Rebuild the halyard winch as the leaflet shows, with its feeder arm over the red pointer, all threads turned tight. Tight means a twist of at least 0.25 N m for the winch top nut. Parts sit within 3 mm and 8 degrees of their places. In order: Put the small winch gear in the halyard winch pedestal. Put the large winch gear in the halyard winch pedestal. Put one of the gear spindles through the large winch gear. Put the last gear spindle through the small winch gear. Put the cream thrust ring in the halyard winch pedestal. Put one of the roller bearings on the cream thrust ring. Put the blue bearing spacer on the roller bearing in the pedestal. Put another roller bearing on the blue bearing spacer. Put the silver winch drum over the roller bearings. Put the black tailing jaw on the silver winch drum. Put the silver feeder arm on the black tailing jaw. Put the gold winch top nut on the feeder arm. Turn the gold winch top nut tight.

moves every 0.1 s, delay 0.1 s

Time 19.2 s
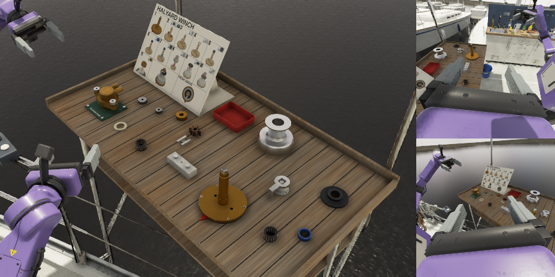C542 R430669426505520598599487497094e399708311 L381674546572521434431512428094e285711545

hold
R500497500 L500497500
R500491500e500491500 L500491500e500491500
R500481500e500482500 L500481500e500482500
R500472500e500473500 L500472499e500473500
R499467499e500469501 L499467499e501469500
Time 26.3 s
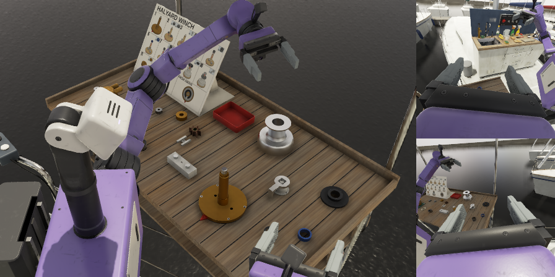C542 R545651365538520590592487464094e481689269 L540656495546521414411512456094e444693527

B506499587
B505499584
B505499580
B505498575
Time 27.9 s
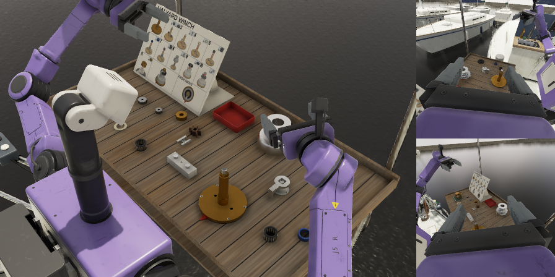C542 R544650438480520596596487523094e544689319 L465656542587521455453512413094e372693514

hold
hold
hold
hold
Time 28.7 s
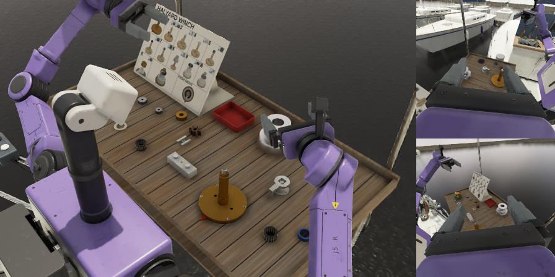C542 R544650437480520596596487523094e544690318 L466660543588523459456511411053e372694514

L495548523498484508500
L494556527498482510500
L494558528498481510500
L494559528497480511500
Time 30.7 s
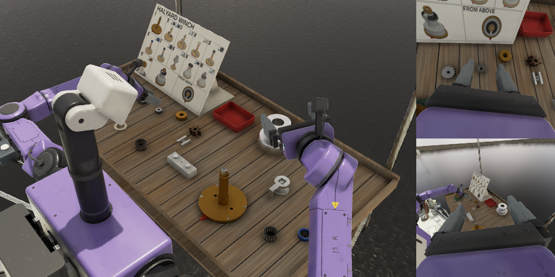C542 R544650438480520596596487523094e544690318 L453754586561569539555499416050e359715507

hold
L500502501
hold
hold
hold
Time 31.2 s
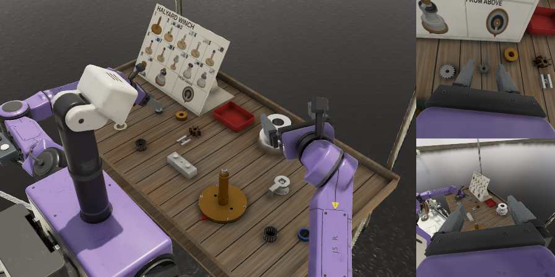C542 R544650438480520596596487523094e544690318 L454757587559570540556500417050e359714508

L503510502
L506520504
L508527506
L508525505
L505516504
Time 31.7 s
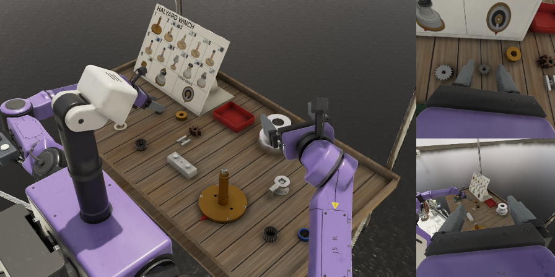C542 R544650438480520596596487523094e544690318 L456763588559570540556500417050e362712510

L502508501
hold
L500500499500500500460
L500500500500500500460
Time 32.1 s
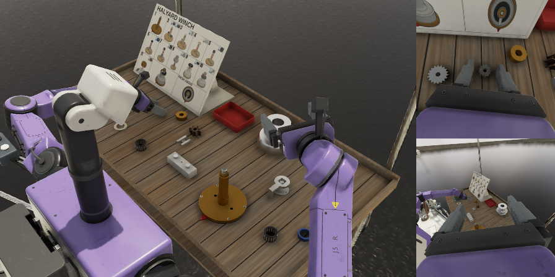C542 R544650438480520596596487523094e544690318 L456766589559570540556500417048e363712511

L500500500500500500467
hold
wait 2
L501489498500501500500
L503477494500503500500
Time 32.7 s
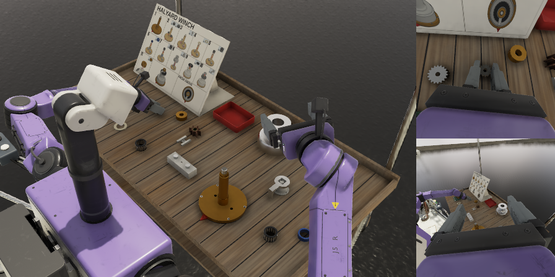C542 R544650438480520596596487523094e544690318 L457764588560570540555500417027e363712511

L510468479500509500500
L517468463500515500500
L524471450500520500500
L527474445499523500500
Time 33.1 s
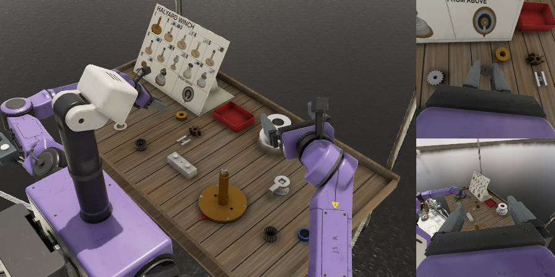C542 R544650438480520596596487523094e544690318 L461755579564570532544501410027e360713509

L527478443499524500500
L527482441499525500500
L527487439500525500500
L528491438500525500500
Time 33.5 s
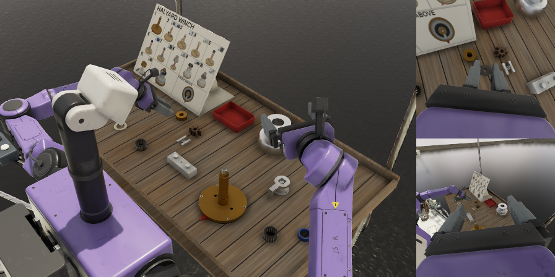C542 R544650438480520596596487523094e544690318 L470749560570570513517500402027e360713509

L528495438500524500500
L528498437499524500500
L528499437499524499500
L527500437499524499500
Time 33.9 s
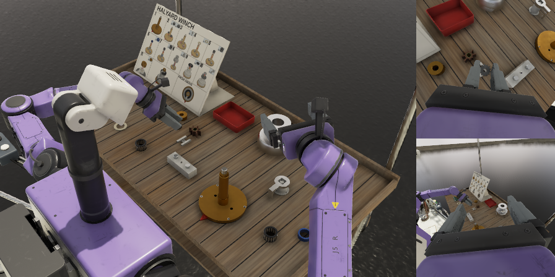C542 R544650438480520596596487523094e544689318 L481747536571570490486500401000e363710511

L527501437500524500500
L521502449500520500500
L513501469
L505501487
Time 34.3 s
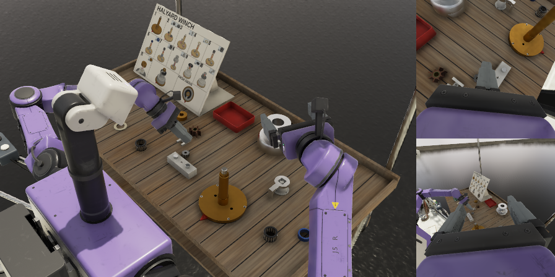C542 R544650437480520596596487523094e544690318 L488748521567570476466501406000e369705515

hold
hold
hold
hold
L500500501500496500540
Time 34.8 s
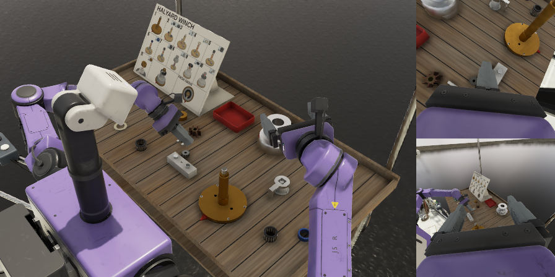C542 R544650438480520596596487523094e544690318 L488748520567570476466500406000e369705515

L499501502500491500540
L498503503500485500531
L497503503500480501500
L496504504500477501500
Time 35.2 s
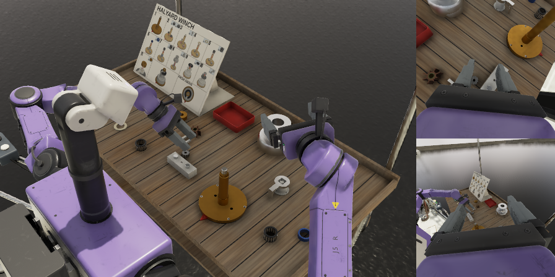C542 R544650438480520596596487523094e544690318 L488749521570570485479500402050e367707513

L496503505500476500500
L496503505500475500500
L496503505500475500500
L496503505500475501500
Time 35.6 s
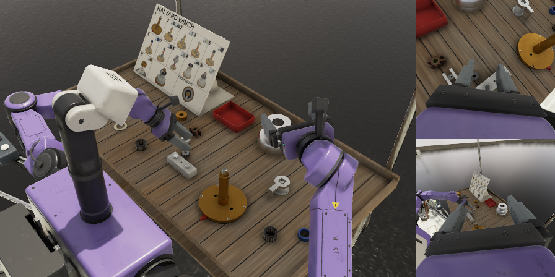C542 R544650438480520596596487523094e544690318 L486750523571571506508500400050e364710511

L495504505500476501500
L495504505500475500500
L494505505500475500500
L494505505500475500500
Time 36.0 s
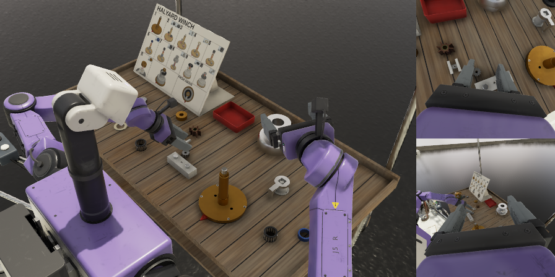C542 R544650438480520596596487523094e544690318 L485751524567571523532500405050e364709512

L494506505500476501500
L495507505499476501500
L496508506500477501500
L497510505500481500500
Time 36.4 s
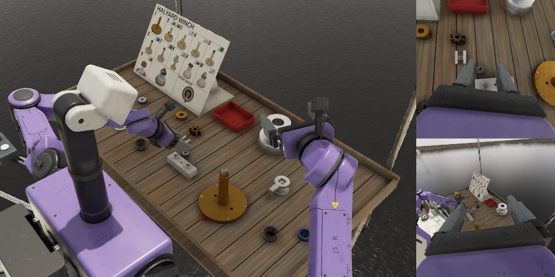C542 R544650438480520596596487523094e544690318 L483753526557572540557500418050e369705515

L499511505500485500500
L500509503
L500505502500496500500
hold
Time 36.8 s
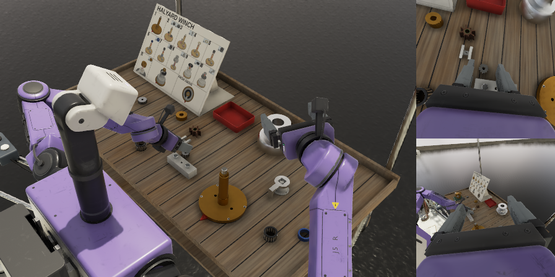C542 R544650438480520596596487523094e544690318 L483756528550572549570500429050e374702517

hold
hold
L502510502
L504520505
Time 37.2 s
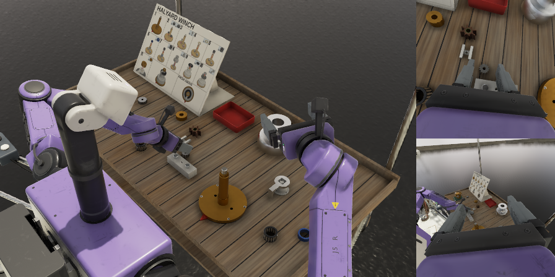C542 R544650438480520596596487523094e544690318 L483758528550572549570500429050e374702517

L506527506
L506525506
L504517503
hold
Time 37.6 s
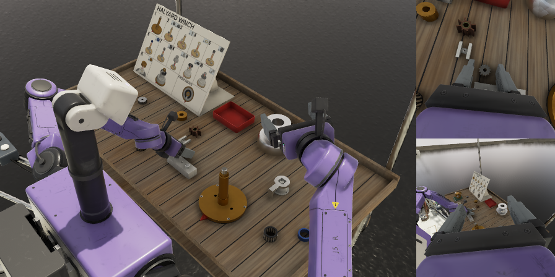C542 R544650438480520596596487523094e544690318 L484766530550572549570500429050e378702519

hold
L500500500500500500460
L500500500500500500460
L500500500500500500460
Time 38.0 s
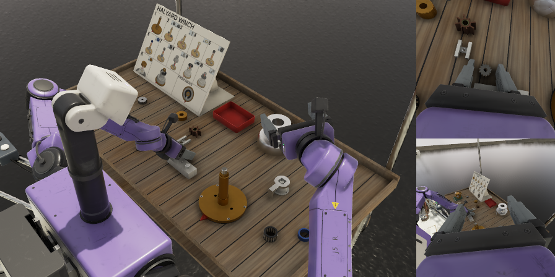C542 R544650438480520596596487523094e544690318 L484766530550572549570500429027e379702519

L500500500500500500473
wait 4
L501490499500502500500
L503481496500504500500
L509477492500511500500
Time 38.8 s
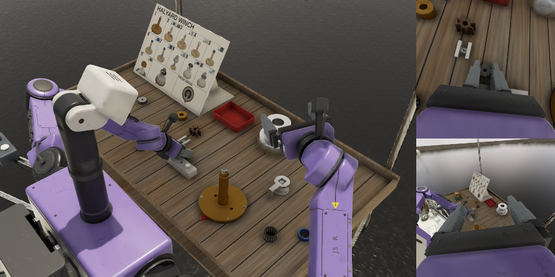C542 R544650438480520596596487523094e544690318 L485762529551572548568500427026e378702518

L513481487500516500500
L517488484500521500500
L518492483500523500500
L518494482500524500500
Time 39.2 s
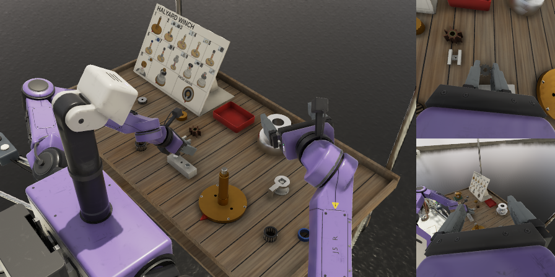C542 R544650438480520596596487523094e544690318 L490759525559572537552501415026e376701518

L517495481500524500500
L517495481499524500500
L516495480499524500500
L515495480499524499500
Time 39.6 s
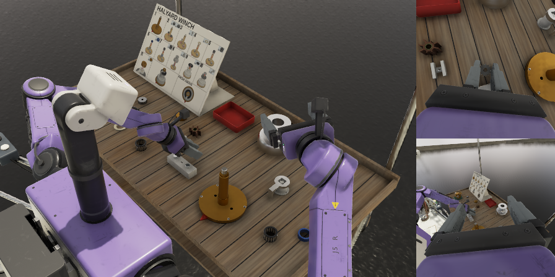C542 R544650438480520596596487523094e544690318 L496757517567572516523500403026e377700518

L513496480500524499500
L511496479500524499500
L510497478500524500500
L508497477500523500500
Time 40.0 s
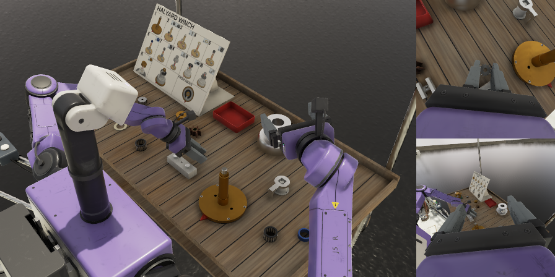C542 R544650438480520596596487523094e544690318 L500756510569572497495500400026e380698519

L507498476500523500500
L505498476500524500500
L504498475500524500500
L502499475500524500500
